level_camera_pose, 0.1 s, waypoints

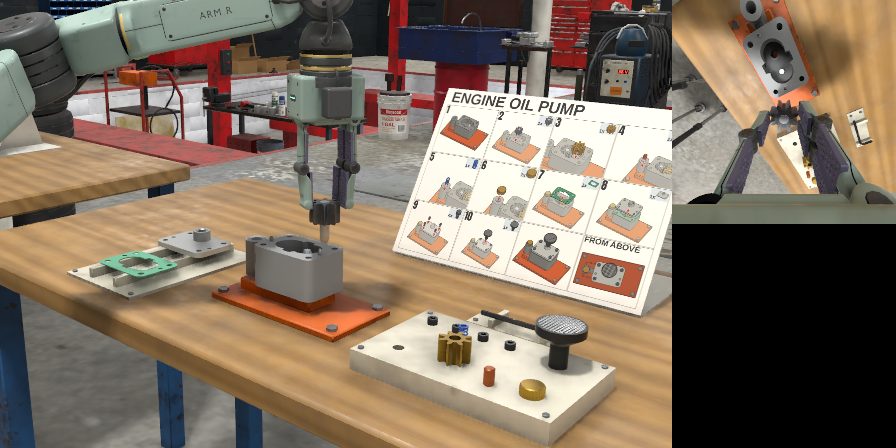R -11 242 982, 0 100 -1, 93 0 38, 36. Base. Camera 420, 0 28 96, 100 -1 0
R497561496500600499593500538036 B500500500

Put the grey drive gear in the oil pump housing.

R489561507500600500593500536027
